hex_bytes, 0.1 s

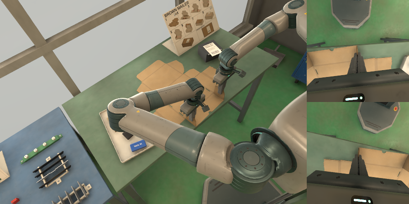R 265 962 725, 0 100 0, -74 0 -67, 2. L 84 961 559, 0 100 0, -74 0 -68, 2. Base. Camera 1869, -10 81 58, 99 13 0

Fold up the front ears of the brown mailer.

8E77DC7FF8017F8869FFF88E7DD7FE7FE7F986CFFF800800800
